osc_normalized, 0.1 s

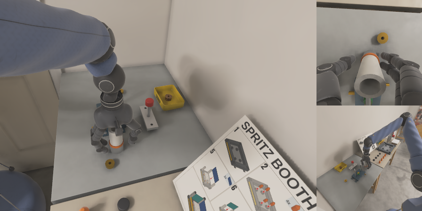R 444 -634 35, 0 -1 -100, -76 65 -1, 68, tips 0 -50 177, 15 41 178, -15 41 178. Base. Camera 168 -924 578, 65 35 -68, 54 -84 8

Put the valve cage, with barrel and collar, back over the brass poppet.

[0.000, 0.000, 0.000, 0.000, 0.000, 0.000, 0.19, 0.000, -0.051, 0.000, 0.000, 0.000, 0.000, 0.000, 0.000, 0.000, 0.000, 0.000, 0.000]
